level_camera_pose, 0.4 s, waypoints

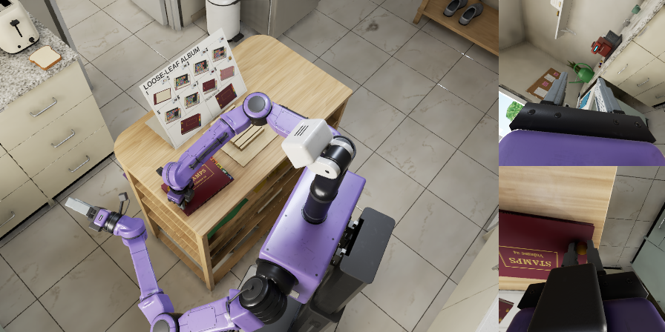R -192 1412 654, 0 100 -1, -46 -1 -89, 21. L -513 1241 566, -91 -20 37, -5 93 37, 52. Base. Camera 1453, 3 87 50, 100 -3 0
R452853413500600499454499411021 L372810391409480537495593537052 B500500500

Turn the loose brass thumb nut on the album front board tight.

R452853413499600500400499496010 L372811392410481539496593537052
